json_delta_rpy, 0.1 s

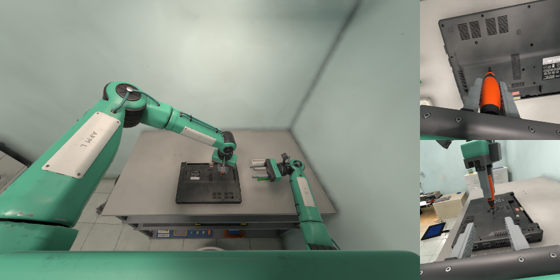R 526 -228 118, -1 99 -12, 100 1 0, 50. L 528 -69 129, 0 0 -100, 34 94 0, 26. Base. Head 0 46. Camera 136 -2 758, 69 0 -72, 0 -100 0

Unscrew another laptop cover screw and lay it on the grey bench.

{"left": {"position": {"x": -0.1, "y": 0.4, "z": 0.3}, "rotation": {"roll": -0.1, "pitch": 0.0, "yaw": -12.7}, "grip": 0.00}}
